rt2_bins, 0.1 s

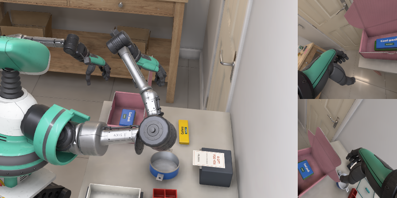R 398 -303 1184, 4 -3 -100, 78 -62 5, 62, tips 15 8 125, 21 85 125, 4 85 125, -12 85 122, -28 88 109. L 524 1 1001, 0 0 -100, -89 46 0, 67, tips 15 -6 125, 21 -88 125, 4 -88 125, -13 -88 121, -28 -90 109. Base. Camera -746 -907 2095, 71 37 -61, 50 -87 6

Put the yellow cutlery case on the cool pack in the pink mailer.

0 128 122 124 128 128 126 90 128 128 128 128 128 128 128 128 128 128 128 128 128 128 128 128 128 128 128 128 128 78 128 128 128 128 128 128 128 128 128 128 128 128 128 128 128 128 128 128
